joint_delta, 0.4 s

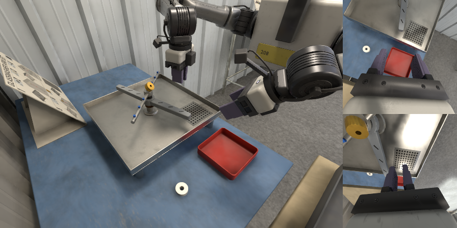R joints 110 31 -103 95 106 -88 -48, 543 -133 223, 1 -3 -100, -94 -33 0, 16. L joints 112 42 -111 103 124 -39 152, 552 87 232, 18 -68 -71, -97 -26 0, 60. Torso joints 240. Camera 895 267 506, -47 -60 -64, -77 63 -3

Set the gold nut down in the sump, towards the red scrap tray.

R521461451487401461477530
